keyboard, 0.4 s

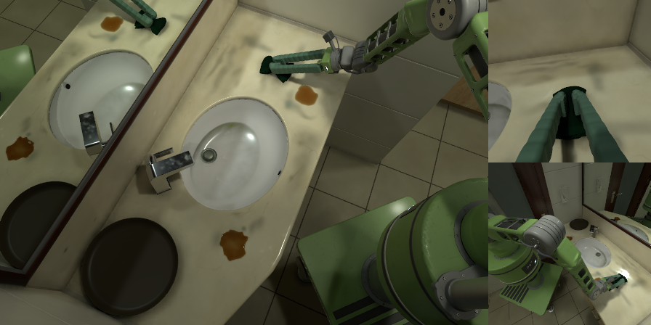R 145 992 815, -77 54 34, 40 0 92, 10. Camera 1824, 2 92 40, 100 -3 0

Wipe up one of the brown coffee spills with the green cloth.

> d2 r8 s2 x5
